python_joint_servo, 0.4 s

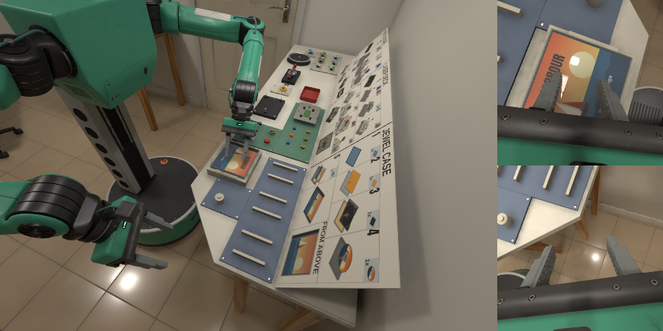R joints 67 85 -68 112 -92 55 0, 569 -447 960, 51 26 -82, 45 -89 0, 70. L joints 83 25 -97 99 -93 46 -9, 570 -71 875, 9 -58 -81, -99 -15 0, 50. Torso joints 592. Base. Camera 782 -559 1426, -21 63 -75, 93 36 5
right.servo_j([1.163, 1.482, -1.193, 1.950, -1.611, 0.954, -0.005])
right.gripper.move(0.070)
left.servo_j([1.441, 0.431, -1.688, 1.725, -1.628, 0.795, -0.150])
left.gripper.move(0.050)
torso.move(0.592)
base.move(0.000, 0.000, 0.000)

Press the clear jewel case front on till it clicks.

right.servo_j([1.166, 1.486, -1.191, 1.958, -1.611, 0.957, 0.000])
left.servo_j([1.504, 0.515, -1.641, 1.807, -1.564, 0.865, -0.160])
left.gripper.move(0.077)
base.move(0.000, 0.000, -0.001)
